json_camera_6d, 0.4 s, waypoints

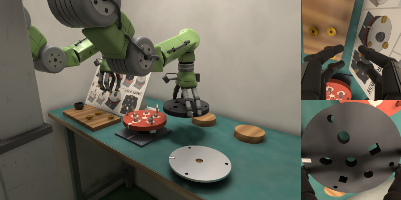R 140 31 851, 4 95 32, -18 -31 93, 126, tips 19 -90 135, 18 93 135, -18 93 135, -18 -92 135. L -195 -54 1057, 1 95 30, 52 -26 81, 26, tips 18 21 147, 18 -21 147, -18 -20 147, -18 21 147. Base. Camera 406, -2 -95 -30
{"right": {"position": [0.140, 0.031, 0.851], "rotation": [-0.982, 0.100, -0.160, -0.184, -0.311, 0.932], "gripper": 0.126, "thumb": [0.019, -0.090, 0.135], "index": [0.018, 0.093, 0.135], "middle": [-0.018, 0.093, 0.135], "ring": [-0.018, -0.092, 0.135]}, "left": {"position": [-0.195, -0.054, 1.057], "rotation": [-0.852, -0.148, 0.502, 0.523, -0.264, 0.811], "gripper": 0.026, "thumb": [0.018, 0.021, 0.147], "index": [0.018, -0.021, 0.147], "middle": [-0.018, -0.020, 0.147], "ring": [-0.018, 0.021, 0.147]}, "base": [0.000, 0.000, 0.000]}

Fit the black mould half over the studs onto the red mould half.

{"right": {"position": [0.059, 0.017, 0.858], "rotation": [-0.974, -0.033, 0.225, 0.223, -0.332, 0.917], "gripper": 0.126, "thumb": [0.019, -0.081, 0.140], "index": [0.018, 0.075, 0.144], "middle": [-0.018, 0.078, 0.143], "ring": [-0.018, -0.072, 0.146]}, "left": {"position": [-0.195, -0.054, 1.056], "rotation": [-0.852, -0.148, 0.502, 0.523, -0.265, 0.810], "gripper": 0.026, "thumb": [0.018, 0.021, 0.146], "index": [0.018, -0.022, 0.146], "middle": [-0.018, -0.020, 0.146], "ring": [-0.018, 0.021, 0.146]}, "base": [0.000, 0.000, 0.000]}
